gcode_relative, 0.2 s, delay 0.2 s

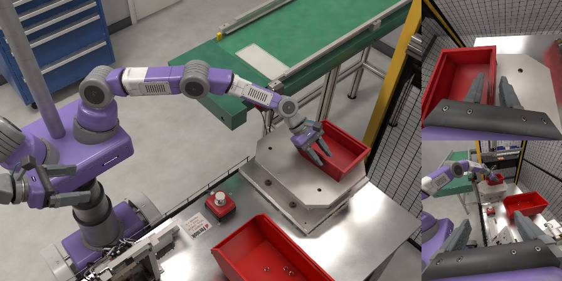R 409 -84 483, 17 87 -46, 99 -13 11, 94. L 618 642 189, 70 20 -69, -1 -96 -29, 35. Camera 1116 -208 1378, -51 39 -76, 63 78 -3

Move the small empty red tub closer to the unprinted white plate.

T2 G91 G1 X0.1 Y0.0 Z0.0
